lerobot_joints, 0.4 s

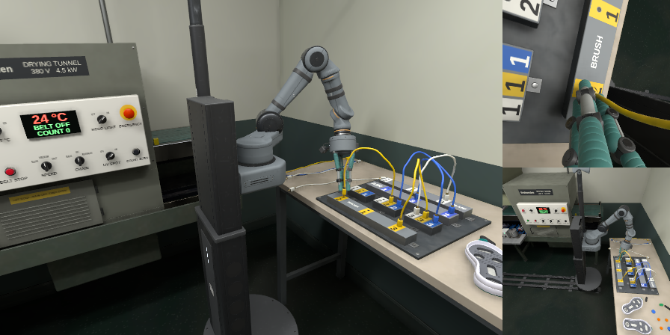R joints -40 65 30 129 -59 40 38, 376 -130 928, -22 -36 -90, -44 -79 43, 17. Torso joints 792. Base. Camera -355 -874 1385, 39 86 -34, 90 -43 -5
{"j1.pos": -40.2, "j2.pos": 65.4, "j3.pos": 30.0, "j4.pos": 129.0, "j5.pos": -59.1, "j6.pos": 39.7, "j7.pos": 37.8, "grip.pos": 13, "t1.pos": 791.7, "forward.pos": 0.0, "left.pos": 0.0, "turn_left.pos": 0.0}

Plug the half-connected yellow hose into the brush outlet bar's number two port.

{"j1.pos": -40.9, "j2.pos": 66.0, "j3.pos": 32.0, "j4.pos": 128.6, "j5.pos": -60.6, "j6.pos": 38.5, "j7.pos": 40.2, "grip.pos": 0, "t1.pos": 791.5, "forward.pos": 0.1, "left.pos": -0.1, "turn_left.pos": 0.0}
